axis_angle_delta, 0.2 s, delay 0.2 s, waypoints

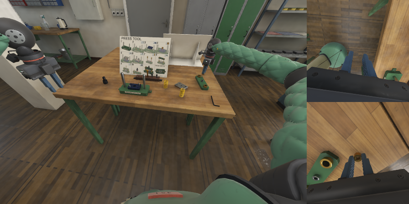R 854 -625 892, 0 0 -100, 62 -78 0, 21. L 623 338 1031, 0 0 -100, 86 -50 0, 26. Camera 143 -19 1309, 71 -16 -69, -21 -98 0

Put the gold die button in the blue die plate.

right position: -0.7 6.8 4.5; rotation: 0.08 1.00 0.05 0.3; gripper: 0.0
left position: -0.1 0.0 0.0; rotation: 0.62 0.79 0.00 0.2
